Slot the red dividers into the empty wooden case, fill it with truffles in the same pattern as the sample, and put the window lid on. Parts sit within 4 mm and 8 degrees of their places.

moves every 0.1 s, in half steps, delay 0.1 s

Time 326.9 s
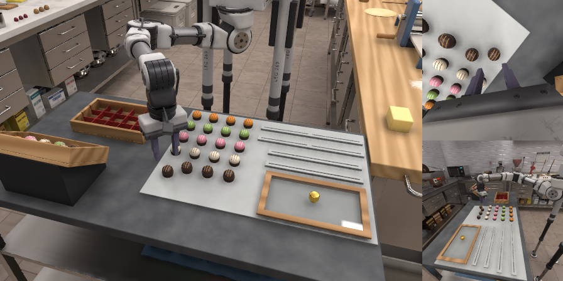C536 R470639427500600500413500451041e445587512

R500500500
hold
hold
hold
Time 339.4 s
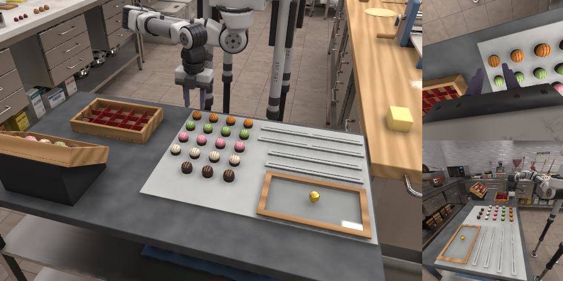C536 R487639490500600500596500472041e431588559

hold
R500500500
hold
hold
R500512502500500500495
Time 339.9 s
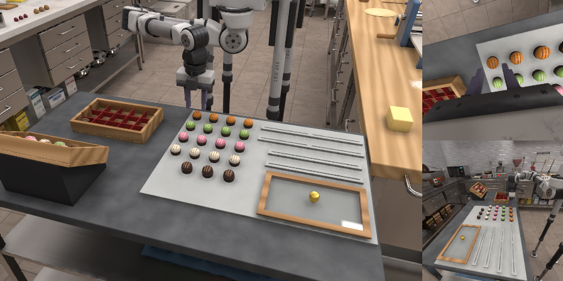C536 R487639490500600500596500473041e431588559

R500524502
R500530502
R501528504
R501516504
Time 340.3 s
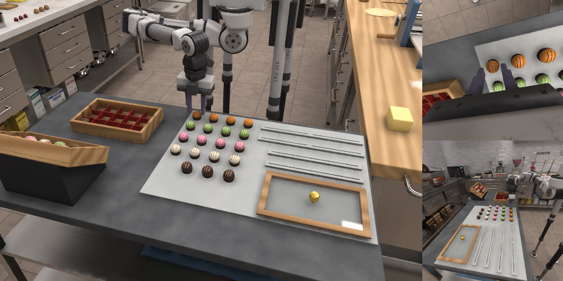C536 R487644491500600500596500473036e430590559

hold
hold
R500500498500500500490
hold
R500500500
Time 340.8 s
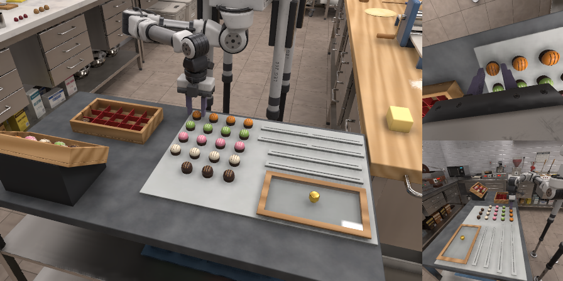C536 R488645491500600500596500473036e430591559

hold
hold
R500500500500500500495
hold
hold
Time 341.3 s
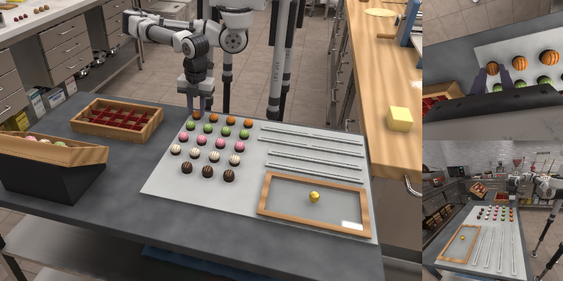C536 R488645491500600500596500473028e430591559

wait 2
R500484500
R494466499500502500500
R469448501500512500500
R443438500500524500500
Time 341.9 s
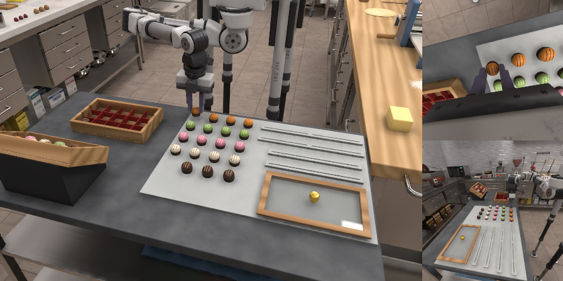C536 R485639491500600500595500469028e431588561

R414448499500542500500
R393468499500556500500
R385484499500562500500
R383492497500564502500
